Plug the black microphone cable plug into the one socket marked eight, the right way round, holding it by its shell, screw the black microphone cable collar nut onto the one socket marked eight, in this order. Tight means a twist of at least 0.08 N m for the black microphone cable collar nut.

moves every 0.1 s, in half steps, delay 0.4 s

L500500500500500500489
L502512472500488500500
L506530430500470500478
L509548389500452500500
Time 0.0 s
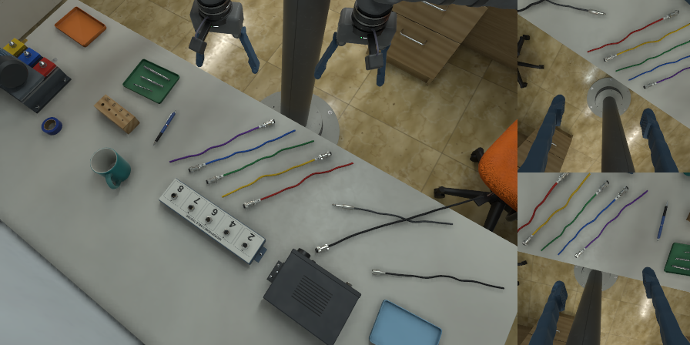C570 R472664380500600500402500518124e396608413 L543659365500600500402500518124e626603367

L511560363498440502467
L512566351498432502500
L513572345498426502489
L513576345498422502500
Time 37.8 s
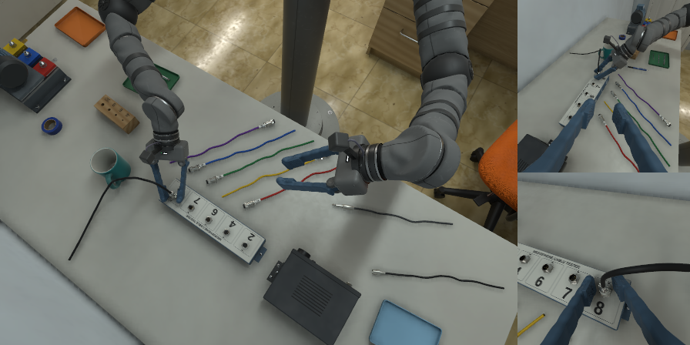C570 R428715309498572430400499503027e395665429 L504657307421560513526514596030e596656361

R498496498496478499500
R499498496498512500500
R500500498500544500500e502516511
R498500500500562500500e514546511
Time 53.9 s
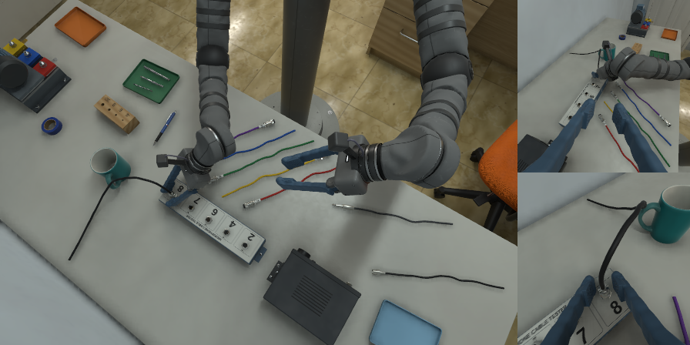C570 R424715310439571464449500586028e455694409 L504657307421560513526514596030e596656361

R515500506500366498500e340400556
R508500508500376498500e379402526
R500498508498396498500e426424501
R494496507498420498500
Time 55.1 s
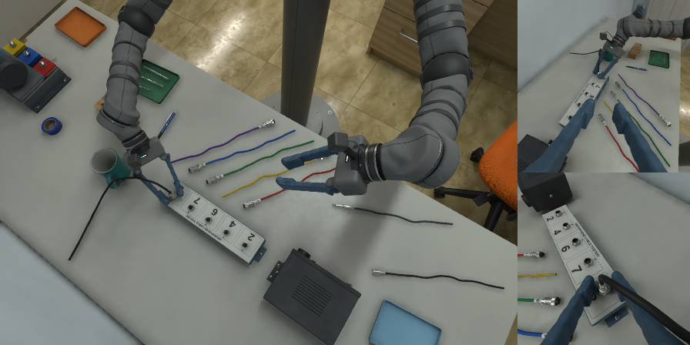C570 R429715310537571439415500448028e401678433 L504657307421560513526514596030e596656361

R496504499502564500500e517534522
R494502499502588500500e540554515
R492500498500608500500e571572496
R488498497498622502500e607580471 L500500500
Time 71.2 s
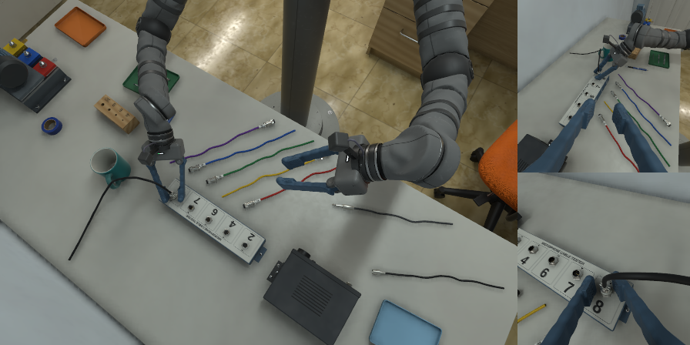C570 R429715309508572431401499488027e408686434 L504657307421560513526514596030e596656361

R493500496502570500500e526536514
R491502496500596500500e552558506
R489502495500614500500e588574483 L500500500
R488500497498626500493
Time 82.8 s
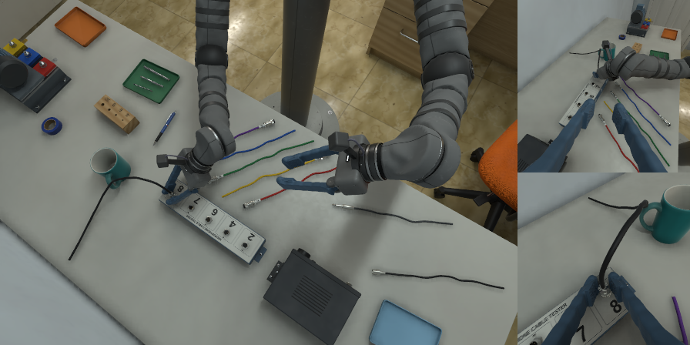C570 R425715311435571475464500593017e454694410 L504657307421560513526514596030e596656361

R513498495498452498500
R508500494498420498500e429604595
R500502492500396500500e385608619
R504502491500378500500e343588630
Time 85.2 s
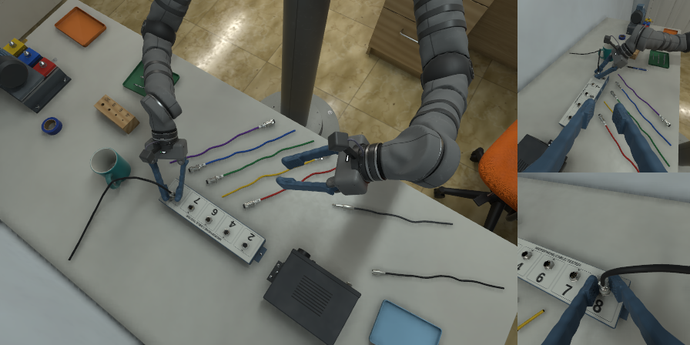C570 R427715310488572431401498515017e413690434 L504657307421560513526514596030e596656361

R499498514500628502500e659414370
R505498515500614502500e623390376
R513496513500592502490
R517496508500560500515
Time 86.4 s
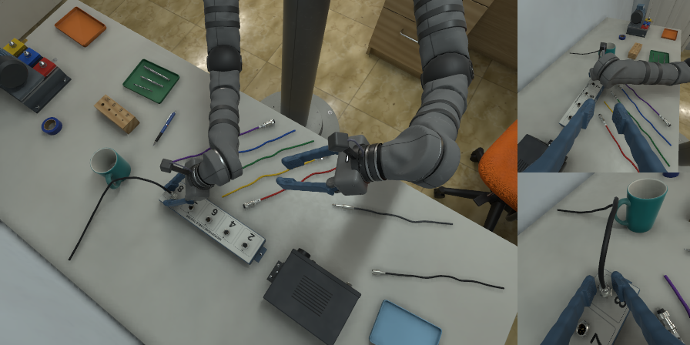C570 R425715311430571488483501599027e466684399 L504657307421560513526514596030e596656361

R519500498500356500500e290460612 L500500500
R518500500500358500500
R518500504500364498500e327406565
R513500507500372498500
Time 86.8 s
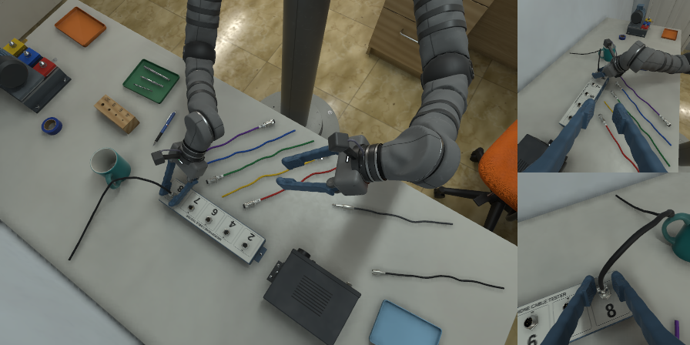C570 R425715310453571447425500566027e444698418 L504657306421560513526514596030e596656361

R505498507498388498500
R500496508497410495500
R495496505495438497500
R495496503497464497500
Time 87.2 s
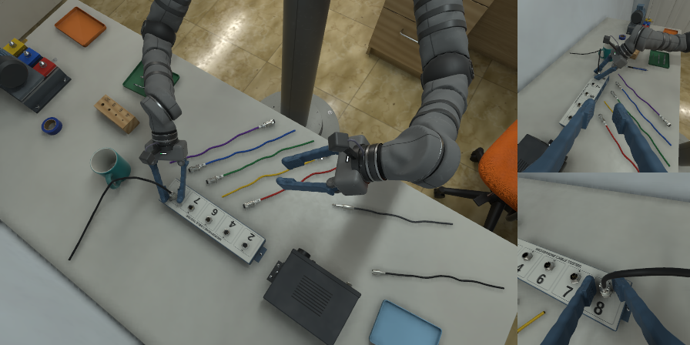C570 R428715309495572430400499505027e413690433 L504657306421560513526514596030e596656361

hold
hold
hold
hold
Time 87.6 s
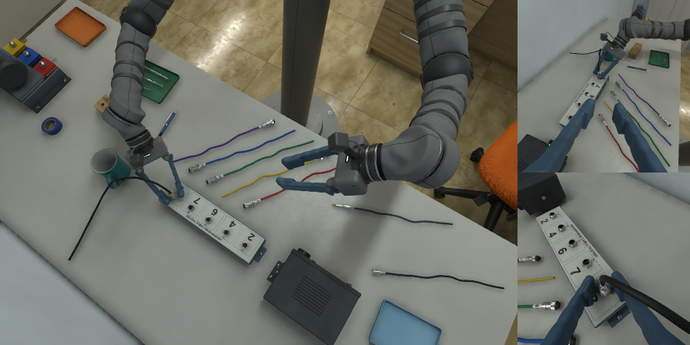C570 R429715310534571438412500452027e402679433 L504657306421560513526514596030e596656361

hold
R500500500500500500484
R500502500
hold
hold
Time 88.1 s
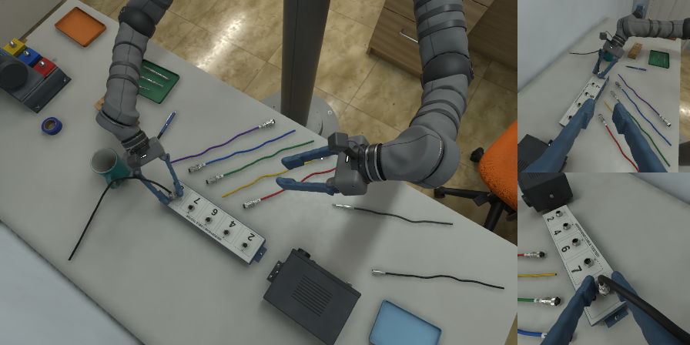C570 R429715310537571440415500448027e402678432 L504657306421560513526514596030e596656361

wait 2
R498502500500506500493
R497502497500516500500
R495502497502534500500
R495504497502554500500
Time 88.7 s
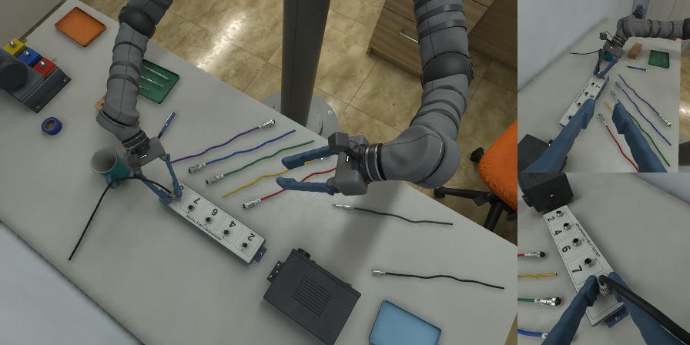C570 R429715310537571440415500448017e402678432 L504657306421560513526514596030e596656361

R492504498500572500500e521534517
R490504498500582500500e539548507
R490502500498588498500e561558493
R489502502498588498500
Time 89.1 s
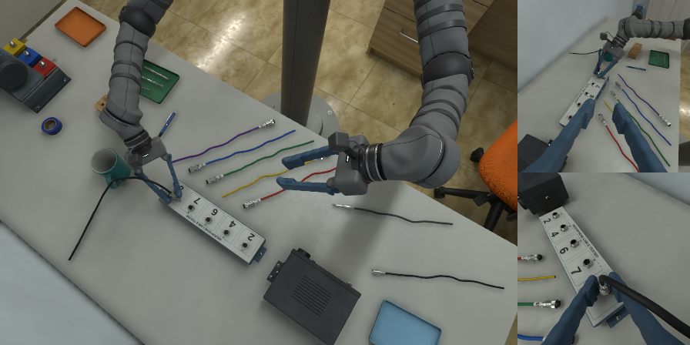C570 R429715310533571437411500454017e401679434 L504657307421560513526514596030e596656361

R491500504498590498500
R491500504498590498500
R491500502498582500500 L500500500
R493500505498566500500
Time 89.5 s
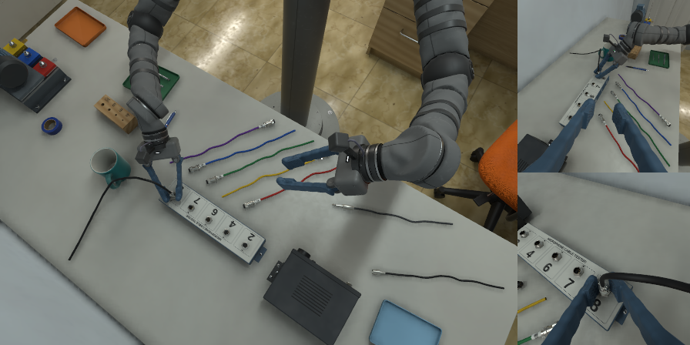C570 R428715309504571430400499493017e406685435 L504657306421560513526514596030e596656361

R497500505500544500500
hold
R500500502500512498517
hold
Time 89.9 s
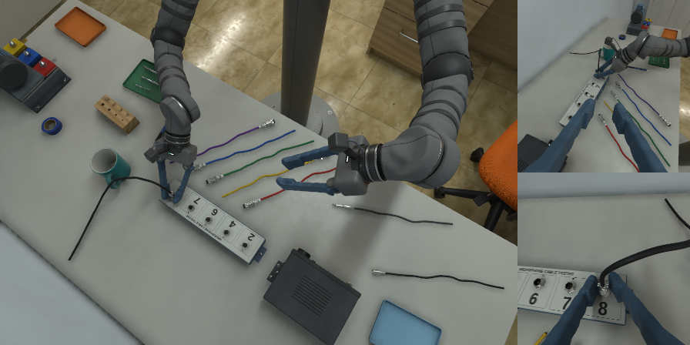C570 R427715309472571435408500539017e422694428 L504657306421560513526514596030e596656361

R500498502
hold
R502500500500500500500
hold
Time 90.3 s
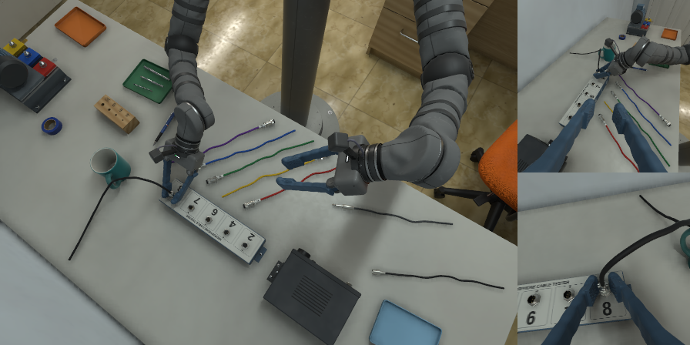C570 R426715310461570441417500555017e430696424 L504657306421560513526514596030e596656361

R500500500
hold
hold
R500500500500500500478
hold
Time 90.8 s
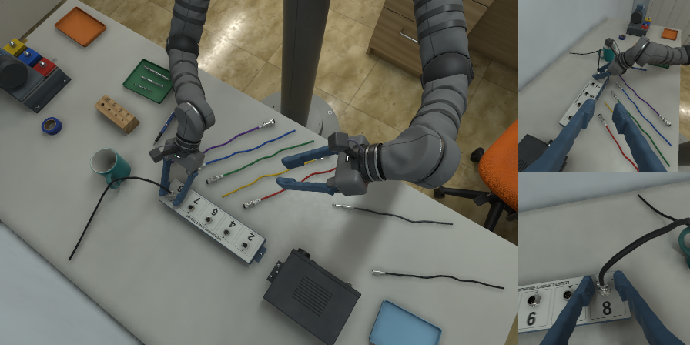C570 R426715310460571442417500556034e430696424 L504657307421560513526514596030e596656361

hold
hold
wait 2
R500500500500506500493
R498500502500514500493
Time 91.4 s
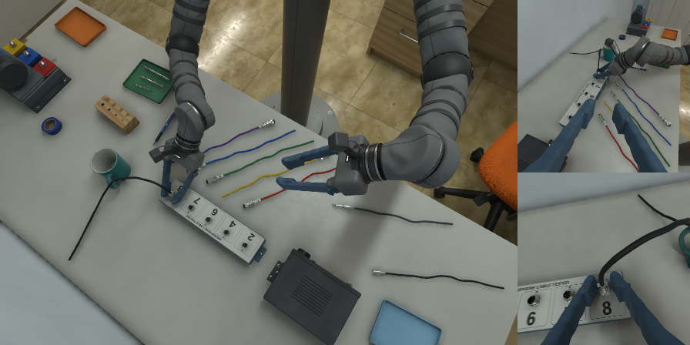C570 R426715310460571441417500556017e430696424 L504657307421560513526514596030e596656361

R498500502500532500500
R495500503500554500500
R495500505500570500500e605492434
R494500507500580500500e614478423
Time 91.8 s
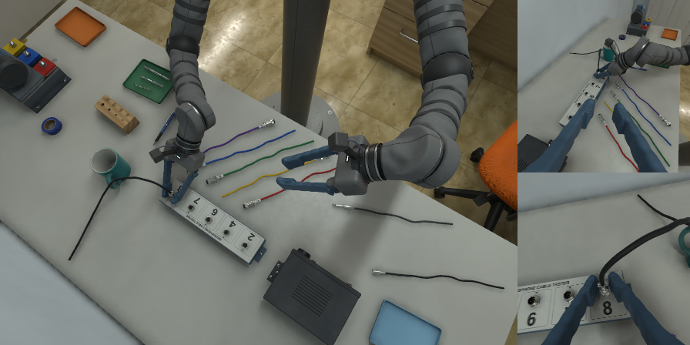C570 R426715310459571442418500557017e431696424 L504657307421560513526514596030e596656361

R496500507500582500500e613462417
R500500508500584500500e610446412
R504500509500576500500
R508500508500560500500
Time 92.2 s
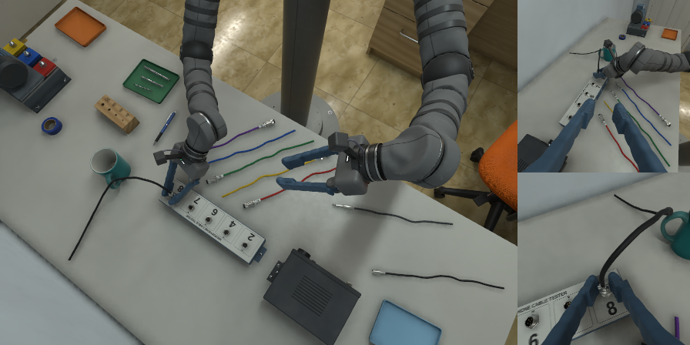C570 R425715310445571456438500578016e442697417 L504657307421560513526514596030e596656361

R511500507498538500500
hold
R512500503498508498520
R512500503500504498500
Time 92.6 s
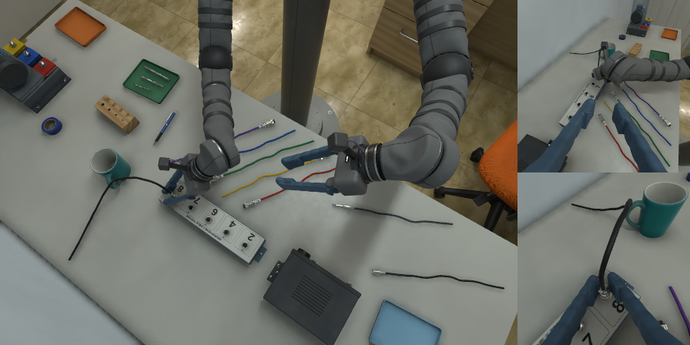C570 R424715311431571484477499597014e458689404 L504657306421560513526514596030e596656361

hold
R510498500
hold
R498500500
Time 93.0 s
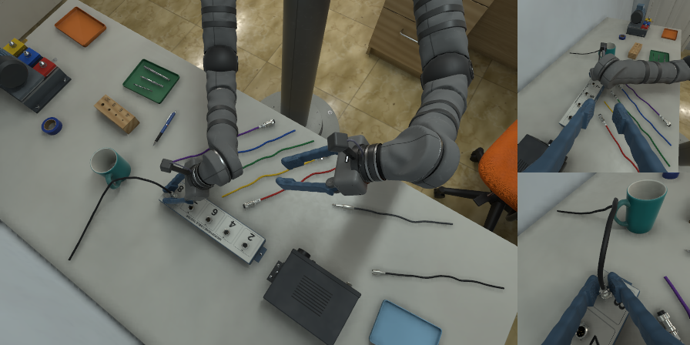C570 R424715312429570492490500599015e463684399 L504657306421560513526514596030e596656361

hold
hold
R516482502
R536462506
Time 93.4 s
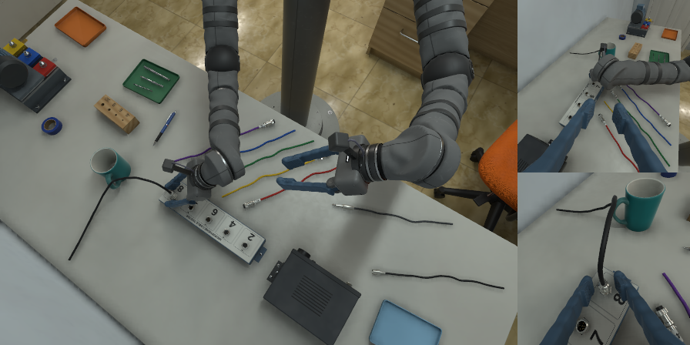C570 R425715312429571493490500600035e465684398 L504657307421560513526514596030e596656361

R547442519
R545430535
R538418556
R531410573e549524528
R528406584
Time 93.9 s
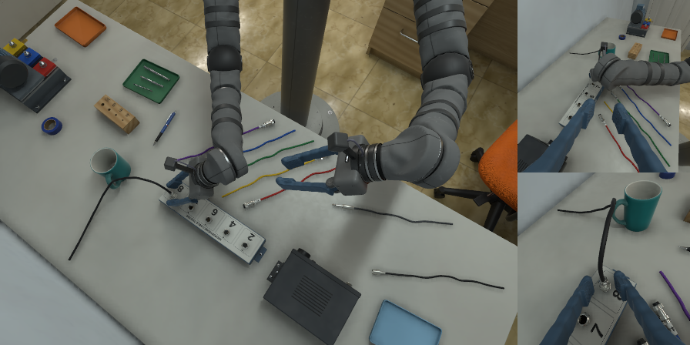C570 R428712312430571493490500599035e466684398 L504657307421560513526514596030e596656361

R524408585
R516434563e535510516
R510462539
hold
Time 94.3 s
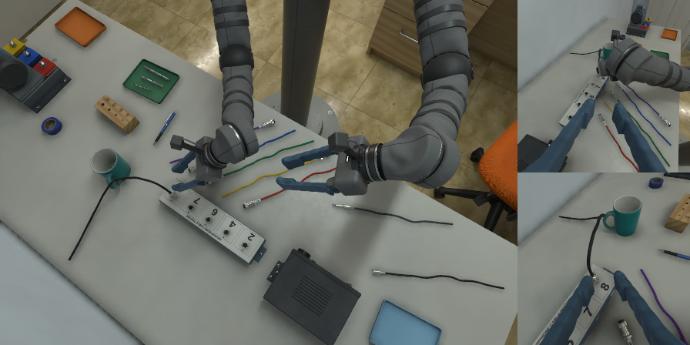C570 R435699321430571492489501599035e474687401 L504657307421560513526514596030e596656361

hold
hold
hold
hold
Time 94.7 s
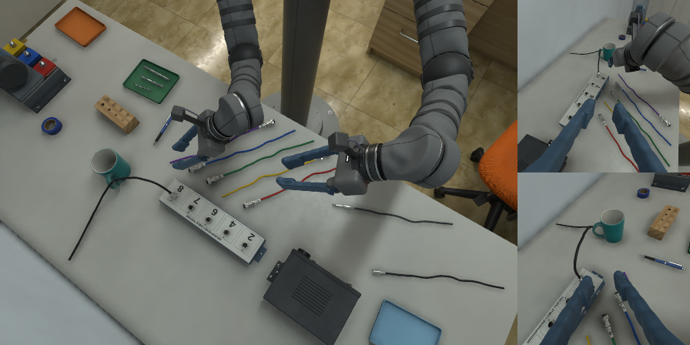C570 R437689330430571492489501599035e480689405 L504657307421560513526514596030e596656361

hold
hold
hold
hold
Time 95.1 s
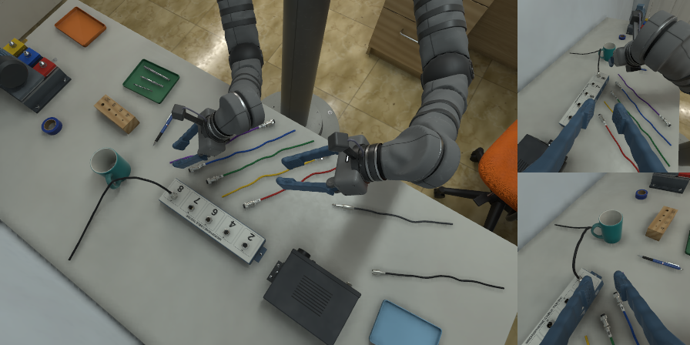C570 R438689331430571493490500600035e481689405 L504657307421560513526514596030e596656361

hold
hold
hold
hold
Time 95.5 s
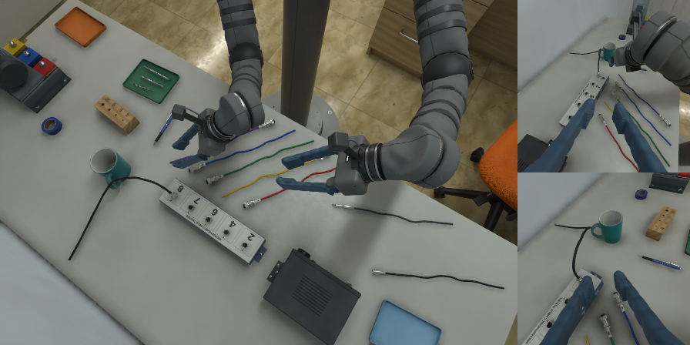C570 R438689331430571493490500600035e481689405 L504657307421560513526514596030e596656361

hold
hold
hold
hold
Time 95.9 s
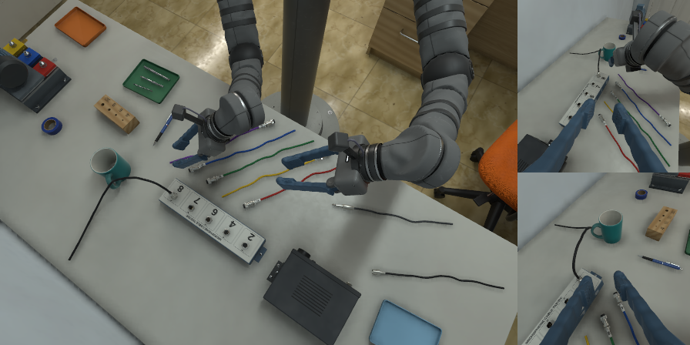C570 R438689331430571493490500600035e481689405 L504657307421560513526514596030e596656361

done
